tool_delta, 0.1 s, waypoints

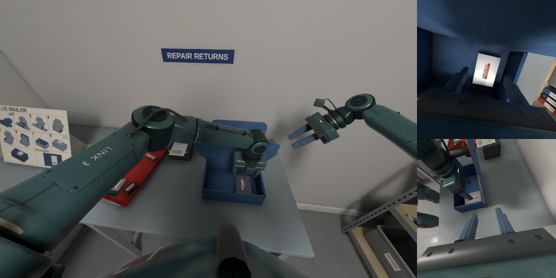R 333 357 411, -66 74 9, 13 0 99, 40. L 155 491 357, 3 99 15, 99 -1 -12, 78. Base. Head 7 40. Camera 581, 0 65 76, 100 0 0

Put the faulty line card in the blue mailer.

R499501501 L498431468500500501494 B500500500 E498497
